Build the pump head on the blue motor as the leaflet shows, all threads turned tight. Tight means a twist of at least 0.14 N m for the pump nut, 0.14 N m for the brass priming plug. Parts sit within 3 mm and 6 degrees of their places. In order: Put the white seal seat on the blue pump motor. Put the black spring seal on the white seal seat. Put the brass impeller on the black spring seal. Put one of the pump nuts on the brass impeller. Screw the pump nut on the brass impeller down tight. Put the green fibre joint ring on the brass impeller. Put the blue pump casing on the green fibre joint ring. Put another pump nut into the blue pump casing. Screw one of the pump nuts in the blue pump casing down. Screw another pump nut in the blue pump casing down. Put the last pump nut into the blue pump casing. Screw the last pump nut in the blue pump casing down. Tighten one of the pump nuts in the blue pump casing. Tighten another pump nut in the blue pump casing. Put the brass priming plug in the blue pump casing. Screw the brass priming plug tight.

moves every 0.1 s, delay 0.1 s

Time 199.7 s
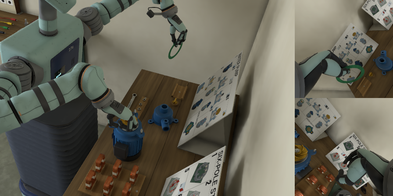C541 R484666396499600500595500469011t514523591i514556591m506536562e395634369 L536654503500600500417500556000t513465605i518458606m503460606e501630587

L497498499500499500500 B481484439
B483486445
B487489456
B492493471
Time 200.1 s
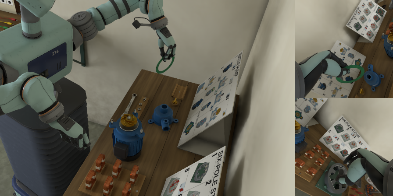C541 R454665381500600500589500454011t514523591i514556591m506536562e365634369 L523654478500600500427500568000t513465605i518458606m503460606e505630567

hold
hold
hold
hold
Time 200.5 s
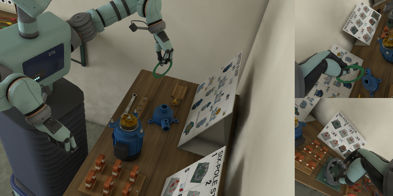C541 R453666380499600500588501452011t514523591i514556591m506536562e361634370 L523655476500600500428499570000t513465605i518458606m503460606e505630564

hold
hold
hold
hold
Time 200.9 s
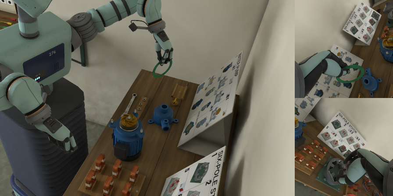C541 R452665380500600500588500452011t514523591i514556591m506536562e361634370 L522654476500600500428500570000t513465605i518458606m503460606e505630565

L500499500500501500500
L497499498500508500500
L494499495500515500500
L490499489500518500500
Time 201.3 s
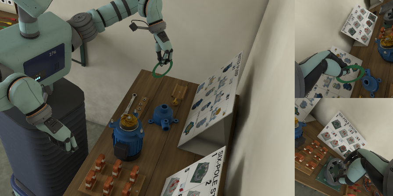C541 R452666381499600500588500452011t514523591i514556591m506536562e361634370 L522654475500600500437500578000t513465605i518458606m503460606e506631565

L486499483500519500500
L485499480500519500500
L485500480499519500500
L485500481499518501500
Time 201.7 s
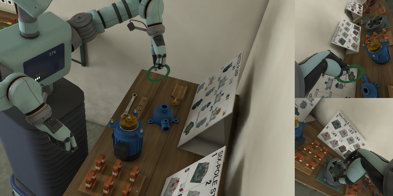C541 R452666380499600500588500452011t514523591i514556591m506536562e361634370 L516655466500600500463500593000t513465605i518458606m503460606e509633558

L485499481500518500500
L484499481500519500500
L484501481500518500500
L485501481499518500500
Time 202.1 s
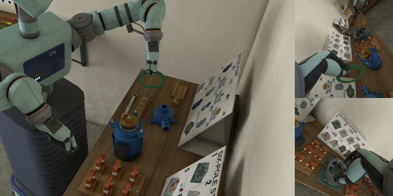C541 R452666381499600500588500452011t514523591i514556591m506536562e361634370 L509655457500600501490499600000t513465605i518458606m503460606e512635549

L485501481499519500500
L485502481500519500500
L485502481500518500500
L486504482500518500500
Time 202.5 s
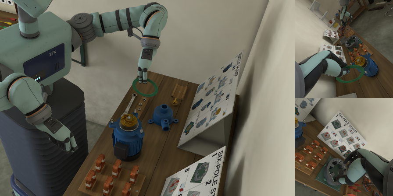C541 R452666380499600500588500452011t514523591i514556591m506536562e361634370 L503656448500600500519500598000t513465605i518458606m503460606e514638538

L487507484500517500500
L491507490499510500500
L496506498499503500500
L498504502
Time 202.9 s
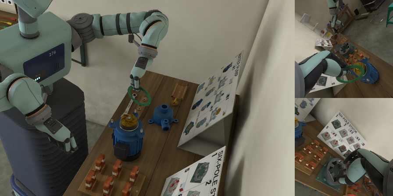C541 R452666380500600500588500452011t514523591i514556591m506536562e361634370 L500660443500600500535500594000t513465605i518458606m503460606e515642532

L499501502
hold
hold
hold
L498503501
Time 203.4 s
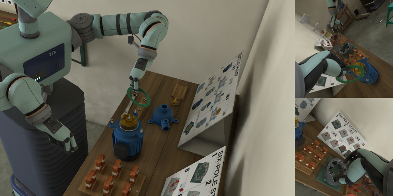C541 R452666380500600500588500452011t514523591i514556591m506536562e361634370 L500661443500600500535500594000t513465605i518458606m503460606e515642532

L495508501
L492514500
L491519500
L493521500
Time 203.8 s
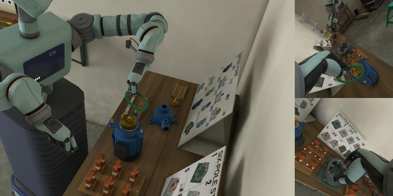C541 R452666380500600500588500452011t514523591i514556591m506536562e361634370 L497667443500600500535500594000t513465605i518458606m503460606e516646533

L495519500
L497515501
L499512501
L498507496
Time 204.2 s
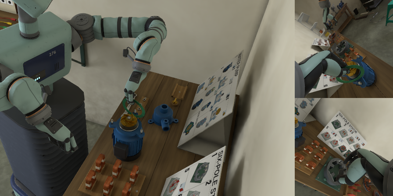C541 R452666380500600500588500452011t514523591i514556591m506536562e361634370 L496675442500600500535500594000t513465605i518458606m503460605e516650533

L496503491
L495501488t501493498
L494502486
L494503485500500500500
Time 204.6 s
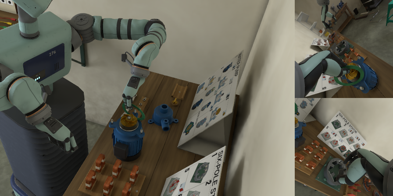C541 R452666380500600500588500452011t514523591i514556591m506536562e361634370 L494677437500600500535500594000t513464604i518458605m503461605e516651527

L493504484t500496499
L493506485
L494507487t501495498
L495507489t501494498i499505498m500502499
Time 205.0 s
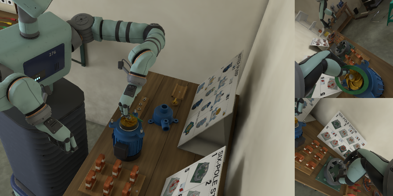C541 R452666380500600500588500452011t514523591i514556591m506536562e361634370 L492680429500600501535499594000t512465605i518458606m503461605e515652520

L496507490
L496506492
L497505494
L498504495m501502499
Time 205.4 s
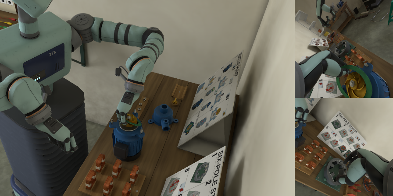C541 R452666380500600500588500452011t514523591i514556591m506536562e361634370 L490683425500600501535500594000t512465605i517458605m503461605e514654516

L498502497
L498500499
L499499500i500504498
hold
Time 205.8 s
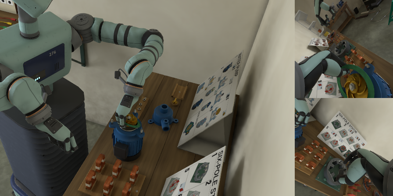C541 R452666380500600500588500452011t514523591i514556591m506536562e361634370 L490684424500600500535500594000t512465605i518458605m504461605e514655515

hold
Lt501496499i500503500
Lt500499500i500501500m500501500
Lt500501500i499500500m500499500
Lt500502500i499499500m500498500
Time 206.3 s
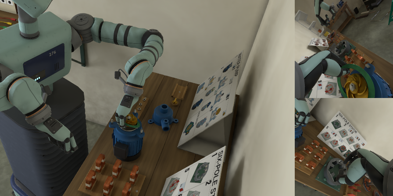C541 R452666380500600500588500452011t514523591i514556591m506536562e361634370 L490684424500600500535500594000t513466605i518457606m504461606e514655515

Lt500502500i500498500m500498500
Lt500503500i500497500m500497500
Lt500506500i500494500m500491500
Lt500510500i500489500m500490499
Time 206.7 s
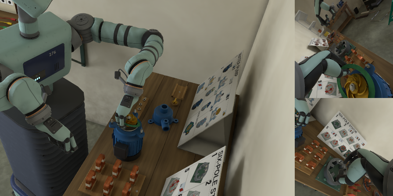C541 R452666380500600500588500452011t514523591i514556591m506536562e361634370 L490684424500600500535500594000t513468605i518455606m504458605e514655515

Lm500487500
Lt500508500
Lt500508500
Lt500508500
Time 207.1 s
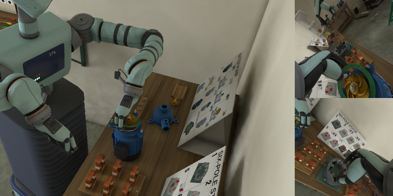C541 R452666380500600500588500452011t514523591i514556591m506536562e361634370 L490684424500600500535500594015t513473604i518445606m504445605e514655515

Lt499508501
L499499500
L499499499
hold
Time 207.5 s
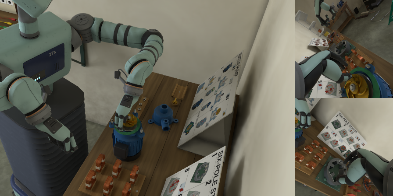C541 R452666380500600500588500452011t514523591i514556591m506536562e361634370 L490684423500600500535500594023t513480604i518444606m504444605e514655515

L500500501t500501500
L500500501
Lt500499500
L500499502t500498500i500502500m500502500
L502495503t500497500m500501500
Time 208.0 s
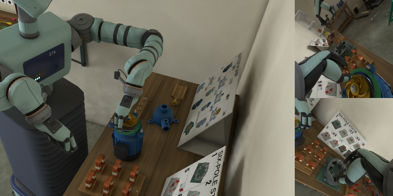C541 R452666380500600500588500452011t514523591i514556591m506536562e361634370 L490684423500600500535500594023t513480604i518445606m504444605e514655514

L504491505t500494499i500505499m500502499
L505488507499499500500t500494499m500502499
L504487507
L503491505t500501500i500498500m500499500
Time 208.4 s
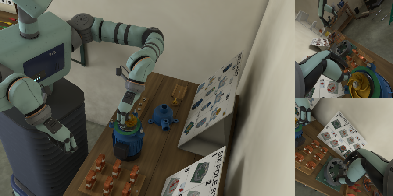C541 R452666380500600500588500452011t514523591i514556591m506536562e361634370 L492680425500600500534500594014t513474604i518449605m504447604e514653517

Lt500501501m500499501
L500498501
hold
hold
hold
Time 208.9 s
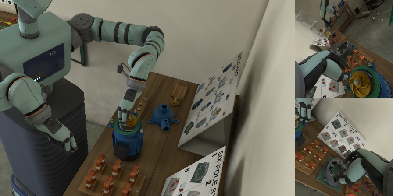C541 R452666380500600500588500452011t514523591i514556591m506536562e361634370 L492679426500600500534500594017t513475605i518447605m504446605e514652517

hold
hold
L499499502
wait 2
L481502492
L465508484
L469517484
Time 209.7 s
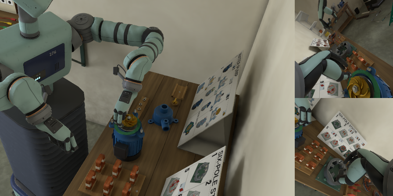C541 R452666381499600500588500452011t514523591i514556591m506536562e361634370 L485681422500600500534500594017t513475605i518447605m504446605e513652512

L480524488
L490526495
L498525501
L502514504
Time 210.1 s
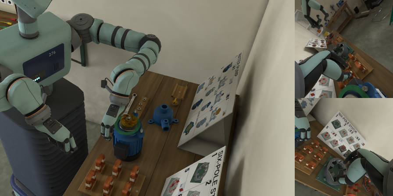C541 R452666380500600500588500452011t514523591i514556591m506536562e361634370 L479693418500600500534500594017t513475605i518446605m504446605e512659509

L504503505
L504498505
L504497505
L504497505
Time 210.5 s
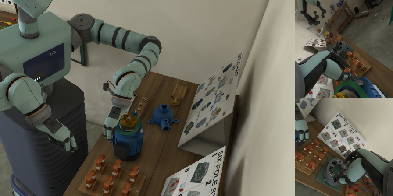C541 R452666380500600500588500452011t514523591i514556591m506536562e361634370 L481694420500600500534500594017t513475605i518446605m504446605e513660511

L505497505
L504497504
L503497504
L502498503
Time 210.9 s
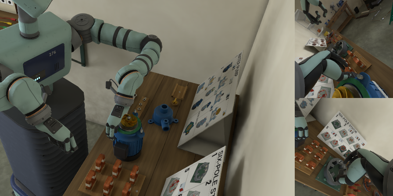C541 R452666380500600500588500452011t514523591i514556591m506536562e361634370 L483693421500600500534500594017t513475605i518446605m504446605e513659512

hold
hold
L499498501
L496495499
L493491497
